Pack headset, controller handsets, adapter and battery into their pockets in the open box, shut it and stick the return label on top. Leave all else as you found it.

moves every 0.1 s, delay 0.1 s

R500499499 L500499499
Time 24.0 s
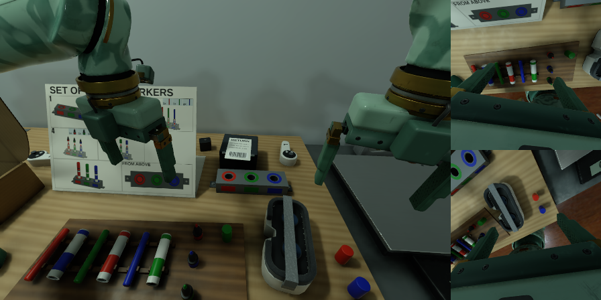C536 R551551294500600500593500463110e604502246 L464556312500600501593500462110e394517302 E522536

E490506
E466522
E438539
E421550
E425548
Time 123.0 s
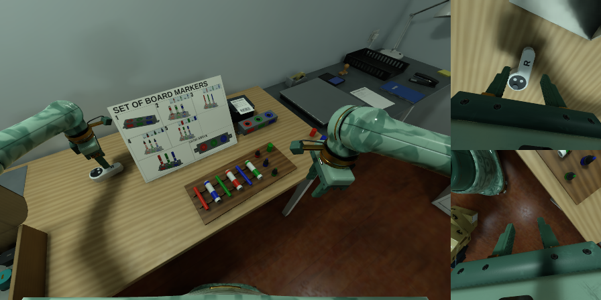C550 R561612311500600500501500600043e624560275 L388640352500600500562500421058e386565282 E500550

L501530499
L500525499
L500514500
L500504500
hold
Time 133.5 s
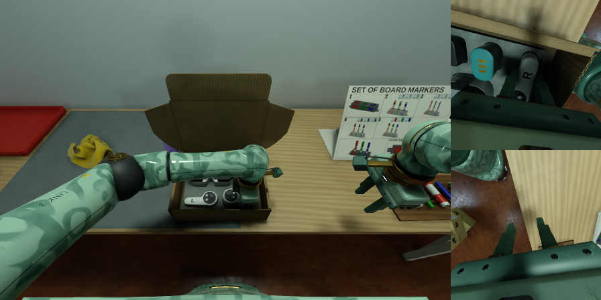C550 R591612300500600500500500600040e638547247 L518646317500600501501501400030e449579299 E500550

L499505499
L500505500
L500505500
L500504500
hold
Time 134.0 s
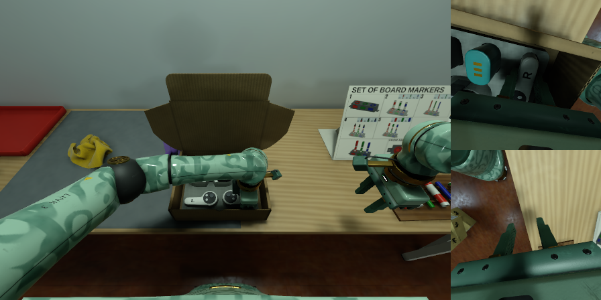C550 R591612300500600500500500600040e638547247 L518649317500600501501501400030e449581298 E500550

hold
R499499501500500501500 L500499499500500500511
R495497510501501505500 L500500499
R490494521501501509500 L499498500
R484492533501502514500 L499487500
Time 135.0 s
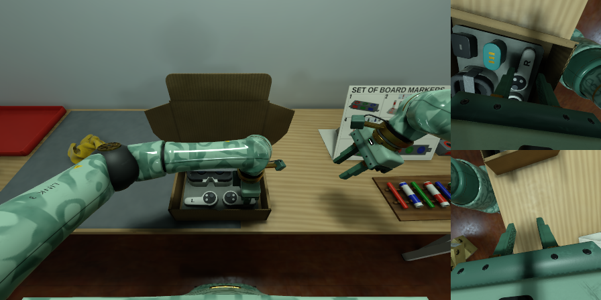C550 R579606324465594504505498600040e634554258 L518634317501600501501501400041e447573302 E500550

R476486546502502521500 L471467509500500492500
R475485545502502521500 L463468512500500490500e448493498
R473485543502503520500 L460468514500500488500e444496492
R473486541501503520500 L459469514500500487500e444496487
R477489532501502517500 L458470515501500487500e447495483
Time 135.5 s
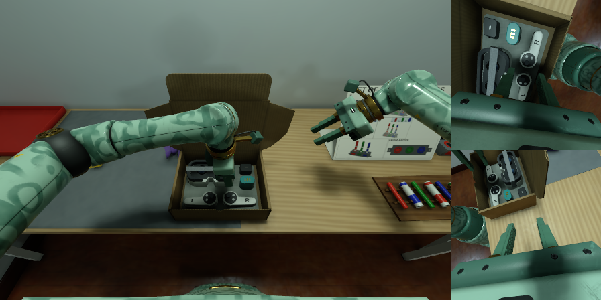C550 R566598349432573508510499599040e623562275 L502615323517599502501502400041e423567303 E500550

R482492523501501512500 L458469516501500487500e450495480
R490495511501501506500 L459469516501500487500e455495478
L460470516500500486503e461495477
L460468518501501486500
R500500499500500500500 L461467519501501485500
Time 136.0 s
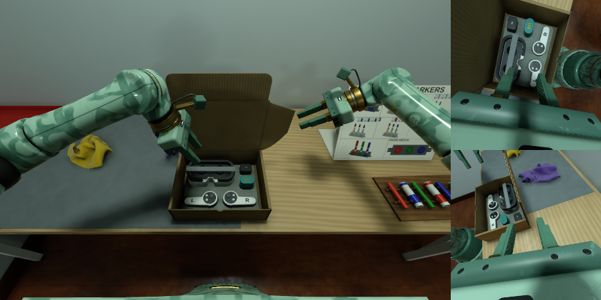C550 R559595359420559510512500599040e615566282 L480598331540591504502503400044e397564292 E500550

R500500500 L464467520501500485500
L465465523501500484500
L468463525501501483500
L472462528502501482500
L482459532502501481500
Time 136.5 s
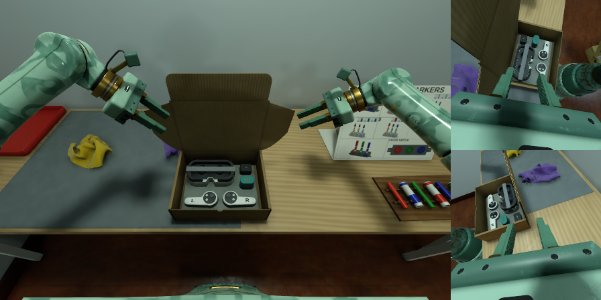C550 R559595359420559510512500599040e615566283 L460580343565575505501505400044e385560283 E500550

L491459533502502480500
L501466529502502484500
L507476522502501488500
L507487511501500494500
L503495503
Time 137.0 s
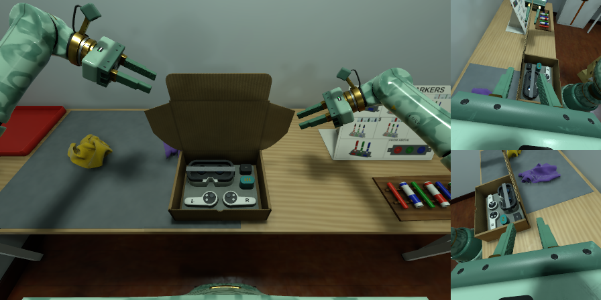C550 R559595359420559510512500599040e615566282 L456561359586551504500508400044e392558290 E500550

hold
hold
L511507500501500500497
L522513501502500500480
L527516501505500500500
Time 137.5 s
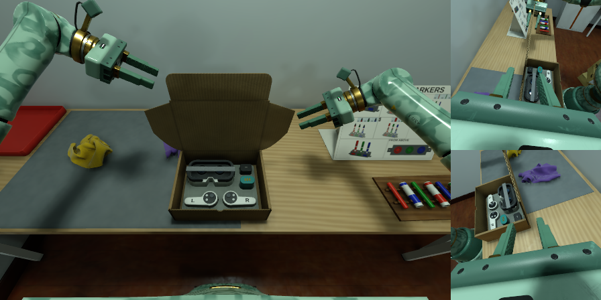C550 R559595359420559510512500599040e615566283 L458561360587550505500509400041e393558291 E500550

L527516501508500500489
L521512500511500500500
L514508498515500500500
L507504495521500500500
L502502493526500500500
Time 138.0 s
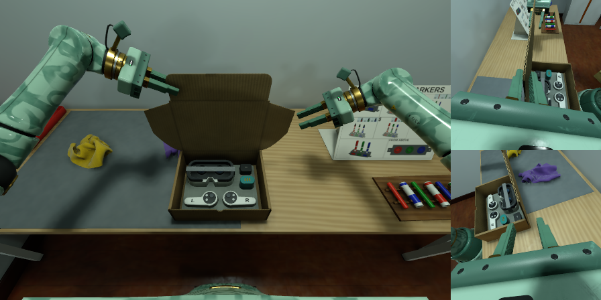C550 R559595359420559510512500599040e615566283 L470568360586548513500526403013e396567290 E500550

L501502492530500500497
L501503492531500500500
L501504492531500500500
L501505493532500500500
L501506494532500500500
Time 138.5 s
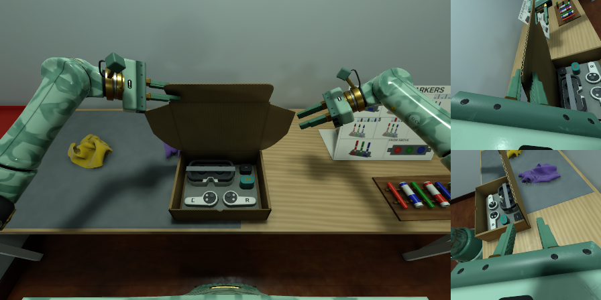C550 R559595359420559510512500599040e615566283 L471569356586535536500572430015e393580279 E500550

L502508494532500499500
L502508495532500499500
L502509495532500500509
R500500500 L502509496529500500490
L502511497524500500509
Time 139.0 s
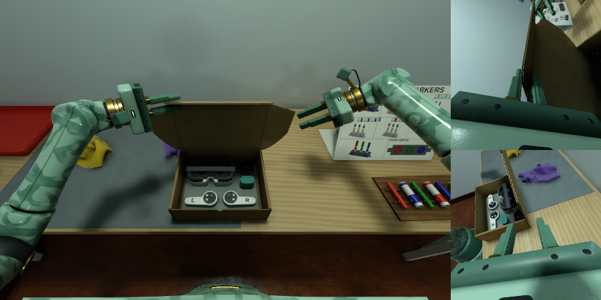C550 R559595359420559510512500599040e615566283 L471572353586509549499598482016e399597264 E500550

L501516498516500499500
L500518499509500499533
L500526500504500500500
L500528502501500500514
L500527505
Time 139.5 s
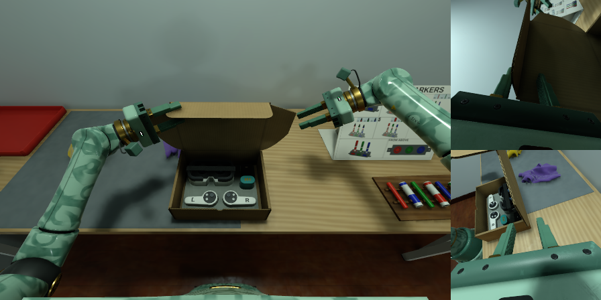C550 R559595359420559510512500599040e615566283 L471581352586496550499600509042e409607257 E500550

L500523507
L499519505499500500500
L499510502498500501500
L499498497493500501500
L499486493488500501494
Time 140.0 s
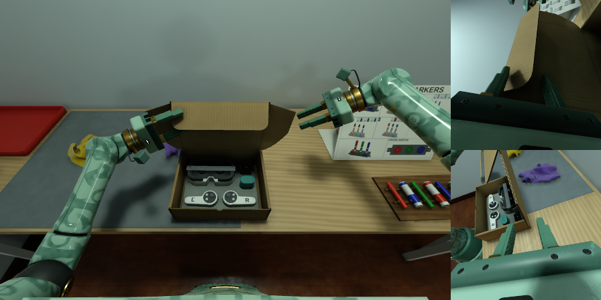C550 R559595359420559510512500599040e615566283 L471589354586494550501599510058e413609256 E500550

L499477494483500501500
L498473497480501501500
L491478494481501500500
L481486488484500500497
L470489481484500500500
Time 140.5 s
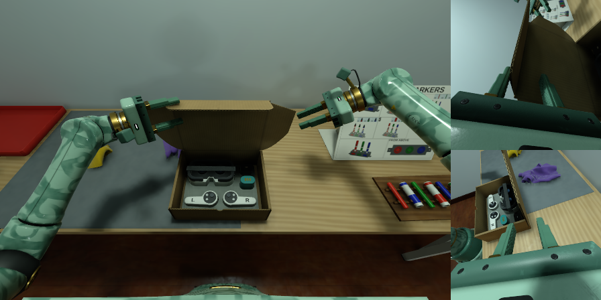C550 R559595359420559510512500599040e615566282 L469578351586510550500598481052e399599260 E500550

L463490478483500500500
L459495484480501499500
L459499494478501498496
L461501503474499498500
L464504509471498499500
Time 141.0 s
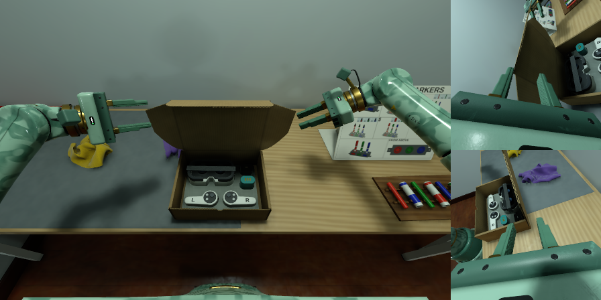C550 R559595359420559510512500599040e615566283 L450575343587525544501586449045e381584254 E500550

L468508511470498499500
L475512513470497500497
L483517515471496501500
L490521516471496502500
L498527518471496503500
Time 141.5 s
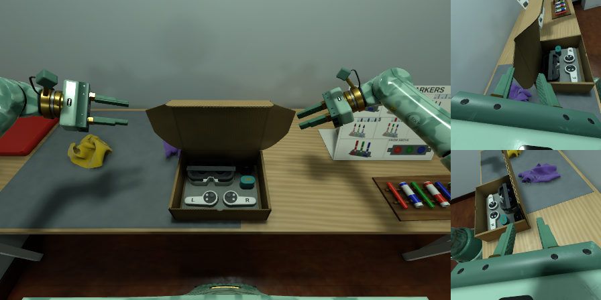C550 R559595359420559510512500599040e615566283 L435580350585544529506546411042e377571264 E500550

L503530519472495505500
L505527516477495505500
L505520512483496504497
L503511506491498502500
hold
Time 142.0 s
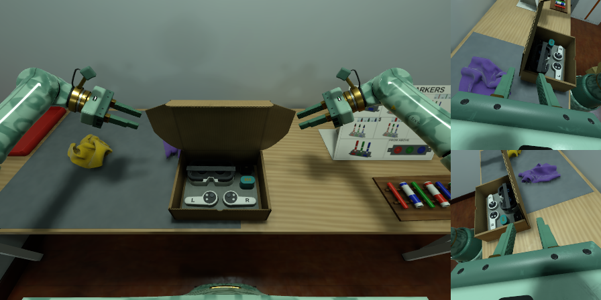C550 R559595359420559510512500599040e615566282 L435594358581558511512502401039e386568280 E500550

hold
hold
hold
hold
R490505500501500500497 L511507502501500500500
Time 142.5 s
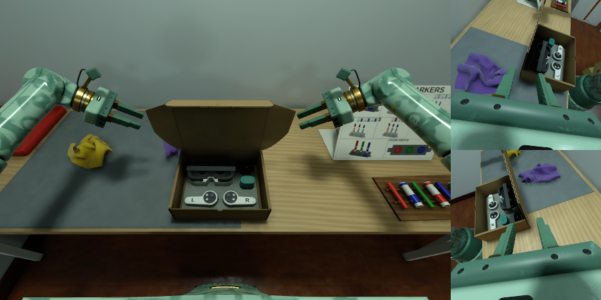C550 R559595359420559510512500599040e615566283 L436595359580559510512500401039e387568281 E500550

R479511500502501500488 L522514504501501500488
R473516501 L528518505501500500500
R472516502500502500486 L528519505500498500476
R475515501500504500500 L525517504500496500500
R481513501500507500500 L520513502501493500500
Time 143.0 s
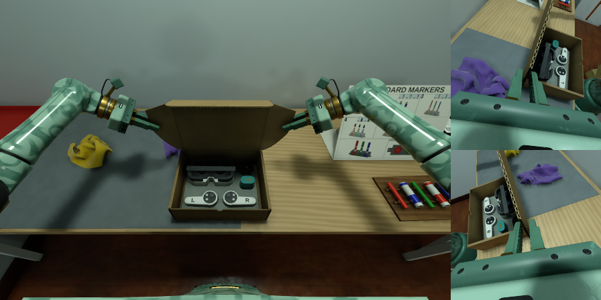C550 R547602360420559512514499599014e611570284 L448603361580559511514501401014e392573283 E500550

R489508498500514500500 L512508497500486500500
R495503494500521500500e520499479 L505503494500480500500
R499500491500526500500 L501500491500475500500
R499500490500528500497 L501500489500471500500
R497500490500529500500 L502500490500470499497
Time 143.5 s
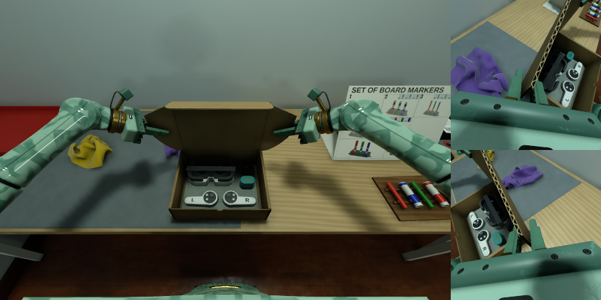C550 R543605358429559539548499588016e618572276 L452607359571559538547501412016e387578274 E500550

R495500491500529500508 L504500490500472499500
R494499492500528500490 L506499491499473499496
R494499493500526500508 L507499492499475500510
R492499493501519500500 L510499491500482500510
R488499491501510500527 L513499490501491500518
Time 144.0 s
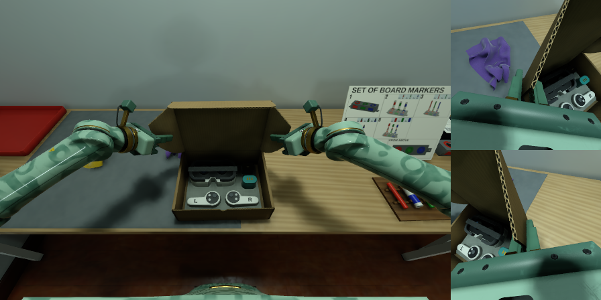C550 R540605353456559567583500555020e620575269 L455606354545559567583500444023e382580264 E500550

R482499487500504500500 L519499487500496500500
R479499487500502500512 L521500487500498500514
R476500489 L523500489
R474500492500500500508 L525500492500500500509
R474499496 L527500494
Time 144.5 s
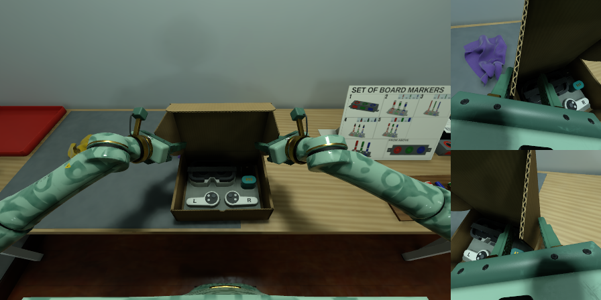C550 R530605347460558571587500549055e614583270 L465606348540559570587501450055e387587263 E500550

R478500498 L524500497
R485500498 L516500498
R496500500 L506501499
R512500502500497500500 L490500502499503500500
R524499503499496500500 L476500503499504500500
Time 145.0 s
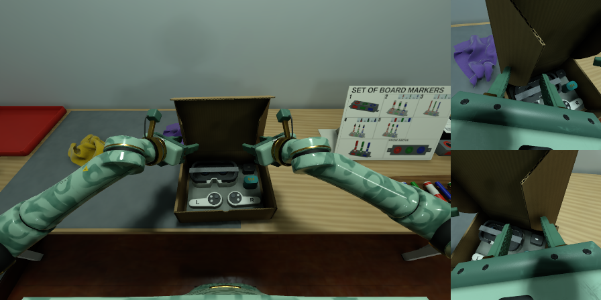C550 R523605346459558570587500550054e607588274 L472606347541559570586500449054e394592266 E500550

R531497500499494499500 L469497500499506501500
R533493496498492498504 L467494496499508501504
R536487489497489498500 L465487489497511502500
R536483486496486497505 L464484486495513504505
R536484495496484496500 L464484496495516504500
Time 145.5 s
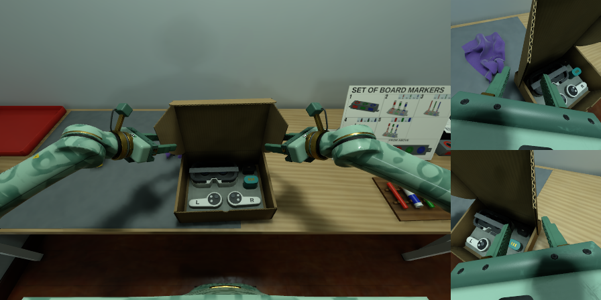C550 R540601343451562561578500563063e623574267 L454602344549562561578500437063e378577260 E500550

R533487509496484496505 L467487509496517504505
R526489520496484497500 L474488520497517503500
R517490525497483497507 L483489525498517503507
R503490528498481498500 L497490529498518503500
R490490529498480498500 L510490530498519502500
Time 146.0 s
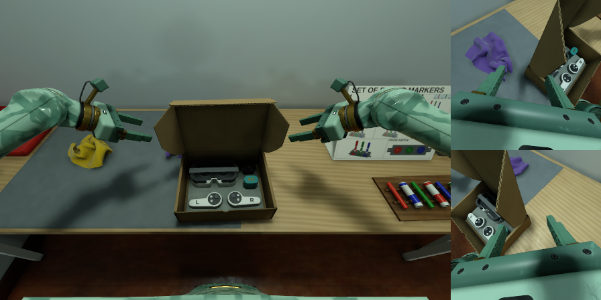C550 R554595351440569540555500583075e628561267 L441596352561569539554500416075e374565264 E500550

R479493522499481498500 L521493522499519502500
R473496510500482499500 L526496510500519501500
R470498498501480499500 L530498498501520501500
R468499492502477499500 L532499492502522501500
R467500490502475500500 L531500490503525501500
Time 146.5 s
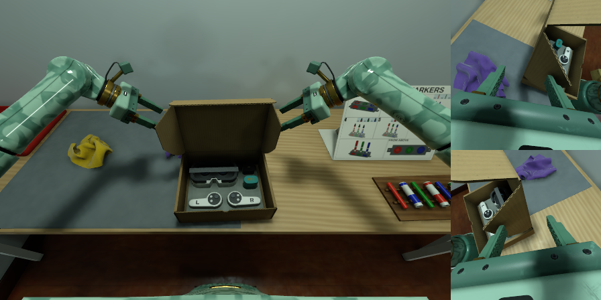C550 R541592358431571514519499598075e614563285 L454593359569571513519501402075e389567284 E500550

R469500490503475500497 L530501490503525500497
R477500488504480499500 L524501488504520500500
R485502484504486499486 L515502484505514501487
R493506472507493500500 L507505471507507500500
R498511460511498500500 L501510460510501500500
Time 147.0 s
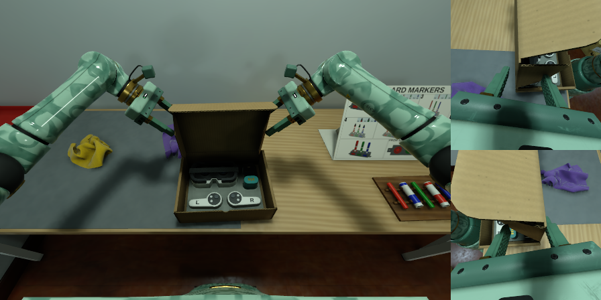C550 R529593351431572494483492598061e604564293 L466594352569572493482508402060e398568291 E500550

R500519454515500500500 L499519455515500500500
R501527456518500500500 L499526456518500499500
R502534461519500500500 L498533462519500499500
R503538466519500500500 L497536467519500499500
R503534474515500500500 L497531475516500499500
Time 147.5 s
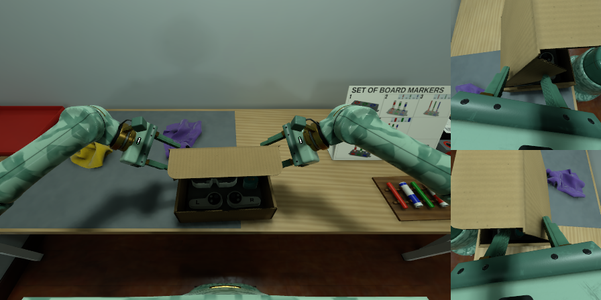C550 R530606329430570517483461590061e619573273 L465608330569570515481538409060e383578268 E500550

R503527483511500500500 L498523484512500499500
R503516491 L499514492507500500500
hold
hold
hold
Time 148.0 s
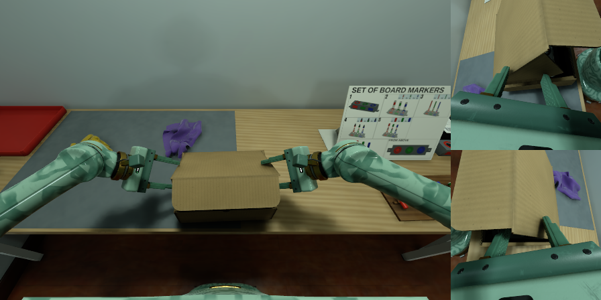C550 R530615323430566526482448584061e624578261 L464617324570567526482552416060e379582254 E500550

R506499494487493502516 L506495489487503497517
R511494487474486504500e497491517 L511490479474507494500
R512488485470486505525e493496518 L510487477471508494522
R508486483473492504500 L505486477474505496500
R504484481475497501508 L500485478476503498508
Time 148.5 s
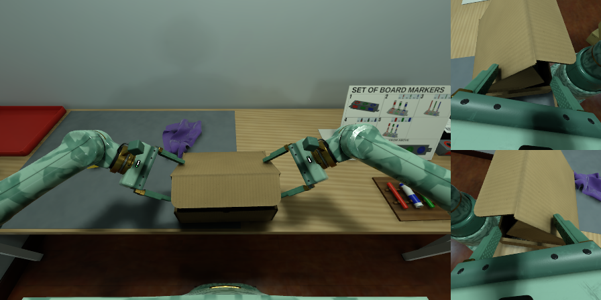C550 R534612317425565491469477592098e622575265 L467612316576565497477523405098e380580260 E500550

R503483483475498499500 L498484481475502499500
R501484488476501499500 L499484488475499499500
R497490496483510499500 L504490495482491500500
R492495499491518497497 L509496499491482502497
R490499499498523496500 L511500499498477503500
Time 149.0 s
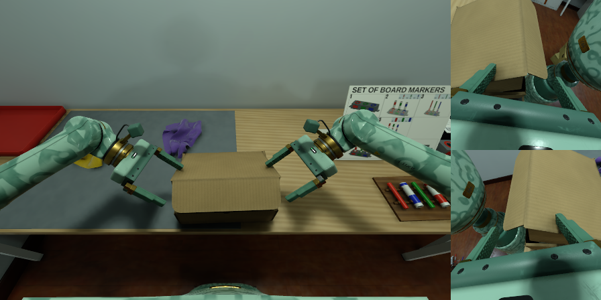C550 R534605311424559473477514596106e622571270 L468606309578559479485485402106e380575265 E500550

R490502500506522498491 L510503500506478503493
R494507501515515500500 L506507501515485502500
R498510501522507501484 L503510501522493501492
R499512501526503501500 L501512501526497500500
R500512503527502501490 L501512503528498500489
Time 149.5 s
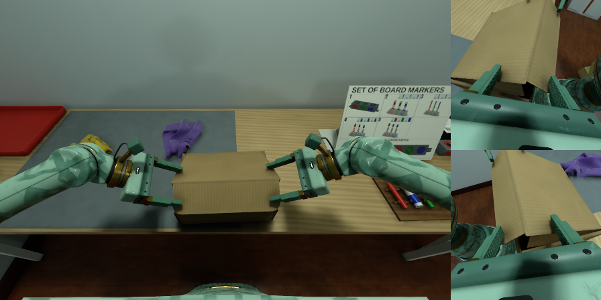C550 R531608312421561509505492600089e627571260 L472609310578561515513508401089e375575255 E500550

R500512504528502501500 L500511504528498500500
R500511505527501502489 L500510505527498500490
R500510504524501502500 L500509504525498500500
R501510503520502502496 L500510503521498500495
R501511500514502501500 L500510501514498500500
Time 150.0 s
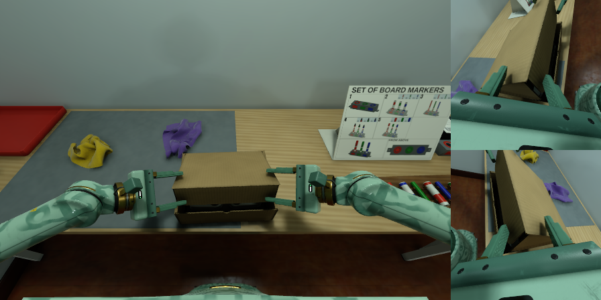C550 R530614314420546537508447584064e629575249 L472615312577546544516553417063e375580243 E500550

R501512498509502501496 L500511499508498500496
R500511497505502501500 L500512497505499500500
R500512496502501501497 L500512496503499500500
R500511495499501500500 L500511496500499499500
R500510493494499496511 L500510494494501503511e502503498
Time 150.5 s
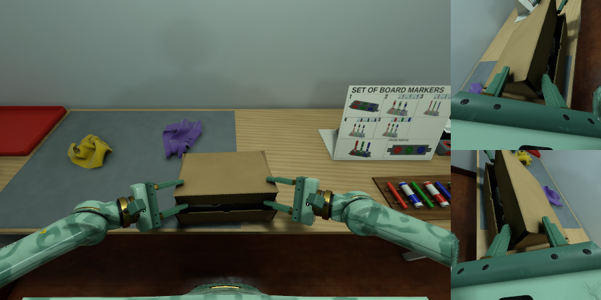C550 R530620312420540545512437576059e628578244 L472621311576540551518563424059e377584236 E500550

R502509489485495487500 L499508489484504513500e500499511
R504508487478494482500 L498508486477506517500e499495524
R504509487476496487500 L497509487475504511500e499495525
R501512489477499495500 L498512489476502503500
R500515491478500498500 L500514491478501500500
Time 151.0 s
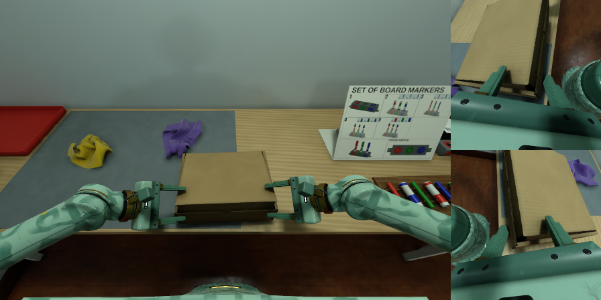C550 R532625306428566523496464593070e628578249 L471626305570566529504536407070e377583242 E500550

R500515494482499499500 L500514494482500500500
R500513497487499500500 L500513497487500500500
R500510498491500500500 L500510499491500499500
R500508499494500500500 L500507499495500500500
R500505499497500500500 L500505499497500500500
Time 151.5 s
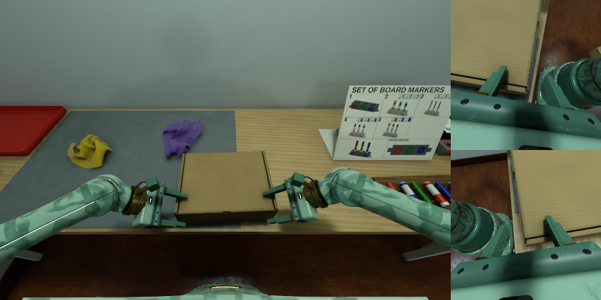C550 R532632304429570505496489599070e625580255 L471633303570570510504510401070e379584249 E500550

hold
L500501500
R500501500
hold
R501497500 L499496500
R503487500 L497486500
R506474501500500499497 L493472500500500501493
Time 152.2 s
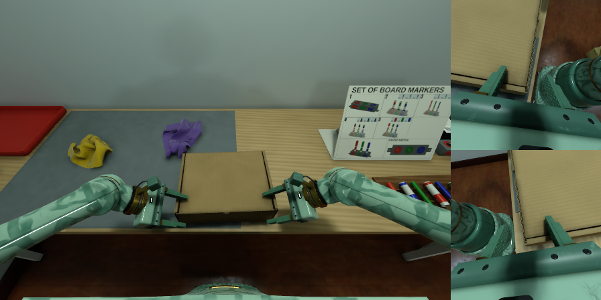C550 R532633304429570503496491599070e624580255 L471633303570570509504509400070e379584249 E500550

R509466501501501499500 L490460500500500502500
R513465506503502497493 L487458502499501506483
R520473515508505492500 L483469507497500513500
R527482524513508487494 L480480512495499520485
R531491529517511485500 L477489514494499525500
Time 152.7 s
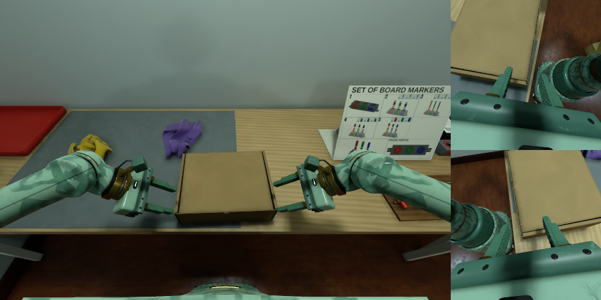C550 R538617308434574510499485599061e630570255 L465615304563577508504507400050e374573255 E500550

R533497532520512484495 L478494515494499526493
R533499532521512483500 L482497513496499522500
R533500532521513483495 L487498509498500516500
R532501532522513484500 L494499504499500508500
R532500532523512485495
